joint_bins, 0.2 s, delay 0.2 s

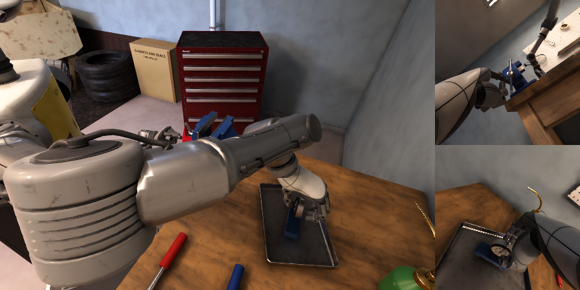R joints 104 75 -109 87 -107 62 -98, 697 -422 968, 5 0 -100, 75 -66 3, 36, tips 14 25 134, 24 77 135, 7 77 135, -11 74 131. L joints -15 14 -20 106 -37 37 50, 472 93 806, 68 -69 -26, -18 19 -97, 0, tips 27 -85 102, 31 -119 131, 6 -44 70, -11 -41 63. Torso joints 637. Camera 390 -659 1451, 24 72 -65, 95 -32 1

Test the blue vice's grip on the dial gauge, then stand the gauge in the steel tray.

138 131 130 124 137 136 116 160 127 125 128 128 132 128 128 132 128 128 133 128 128 128 128 127 128 129 127 0 128 128 128 128 128 128 128 128 128 128 128 128 129
